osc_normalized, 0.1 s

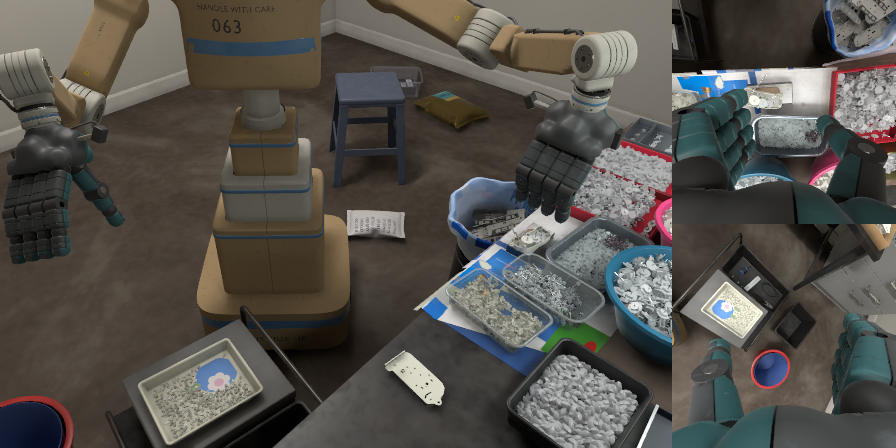R 645 -249 873, 43 22 -88, 89 -26 37, 156, tips 0 -96 181, 43 93 184, 14 93 184, -14 93 184, -43 93 184. L 522 635 866, -4 2 -100, -66 75 4, 97, tips 0 63 181, 43 -60 184, 14 -60 184, -14 -60 184, -43 -60 184. Camera 1357 188 1457, -78 1 -63, 1 100 0

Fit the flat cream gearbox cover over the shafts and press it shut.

[0.000, 0.000, 0.000, 0.000, 0.000, 0.000, -1.00, 0.000, 0.000, 0.000, 0.000, 0.000, 0.000, 0.000, 0.000, 0.000, 0.000, 0.000, 0.000, 0.000, 0.000, 0.000, 0.003, -0.019, -0.029, -0.018, 0.015, -0.106, -0.26, 0.000, 0.000, 0.000, 0.000, 0.000, 0.000, 0.000, 0.000, 0.000, 0.000, 0.000, 0.000, 0.000, 0.000, 0.000]
